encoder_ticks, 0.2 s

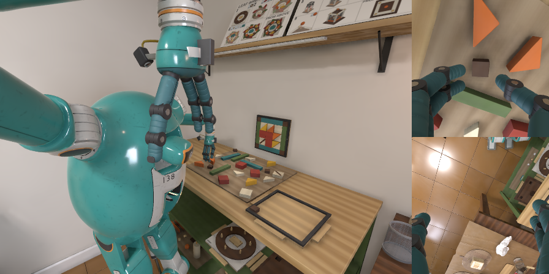R joints 122 84 -71 112 127 -108 -29, 327 -250 451, 0 0 -100, 0 100 0, 126, tips 0 -75 146, 12 74 147, -12 74 147. L joints -52 44 47 133 -110 92 79, 61 514 76, 0 -1 -100, 7 100 -1, 38, tips 0 28 145, 12 -27 146, -12 -27 147. Torso joints 482. Base. Camera 472 -506 534, -38 88 -28, 92 39 0
3439,3008,1236,3319,3498,814,1723,126,0,-75,146,12,74,147,-12,74,147,1453,2554,2587,3564,796,3093,2950,38,0,28,145,12,-27,146,-12,-27,147,482,0,0,2048

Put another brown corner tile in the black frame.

3439,3008,1236,3319,3498,814,1723,126,0,-75,146,12,74,147,-12,74,147,1470,2549,2545,3551,761,3076,2953,38,0,28,145,12,-27,146,-12,-27,146,482,0,0,2048
